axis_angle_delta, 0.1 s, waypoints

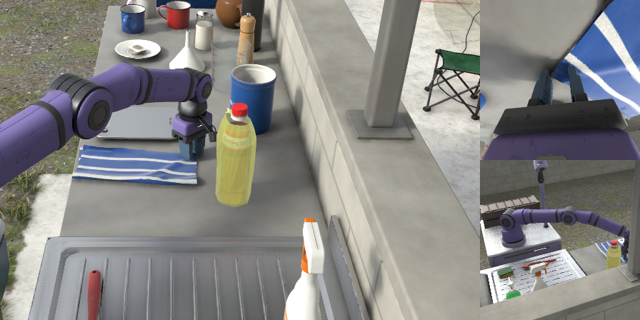R 745 630 5, 1 1 -100, -74 -68 -1, 29. Camera 683 -922 977, 10 84 -54, 99 -8 7

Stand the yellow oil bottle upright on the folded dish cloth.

position: 0.1 0.0 1.3; rotation: -0.84 0.26 0.49 0.4
